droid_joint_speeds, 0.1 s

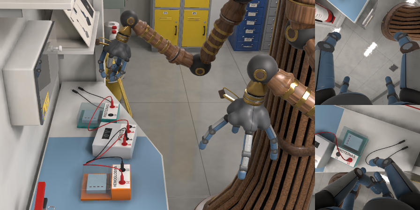R joints 60 19 -44 117 27 -108 125, 641 -392 163, 38 12 -92, -52 -79 -32, 0, tips 0 35 122, 20 0 179, 0 44 179, -20 0 179. L joints -76 -63 102 144 82 -113 106, 372 455 317, 9 -5 -99, -31 -95 2, 195, tips 0 110 179, 110 0 179, 0 -110 179, -110 0 179. Torso joints 485. Base. Camera 911 1438 1127, -23 -82 -52, -97 25 3

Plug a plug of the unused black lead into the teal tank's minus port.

[0.32, 0.12, -0.19, -0.15, -0.06, 0.29, -1.37, 1.00, 0.000, 0.000, 0.000, 0.000, 0.000, 0.000, 0.000, 0.000, 0.000, 0.000, 0.000, 0.000, 0.01, 0.01, -0.02, 0.00, -0.02, 0.00, -0.01, 0.00, 0.000, 0.000, 0.000, 0.000, 0.000, 0.000, 0.000, 0.000, 0.000, 0.000, 0.000, 0.000, 0.005, 0.000, 0.000, 0.00]
